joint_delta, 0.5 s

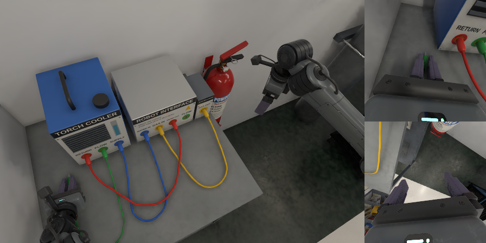R joints 39 -7 -13 70 15 -109 144, 616 -120 150, 1 3 -100, 59 -81 -2, 94. L joints 45 47 -74 32 -1 21 -104, 671 580 19, 84 -9 -54, -10 -99 0, 15. Torso joints 549. Base. Camera 341 380 774, 44 -27 -86, -45 -89 6

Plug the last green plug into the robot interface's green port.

R500500500500500500500500 L498603509695479403517486
